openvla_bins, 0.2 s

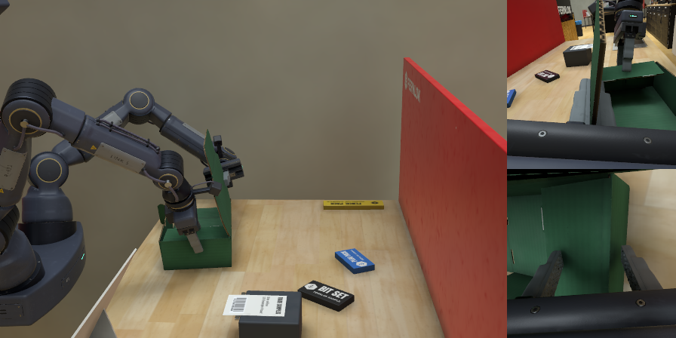R -138 164 1451, 22 72 65, 14 64 -75, 65. L -81 36 1645, 6 27 -96, -96 28 2, 2. Base. Camera 649, -4 -96 -29

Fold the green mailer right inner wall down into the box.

132 142 129 97 147 109 151 128 128 128 128 128 128 1 128 128 128
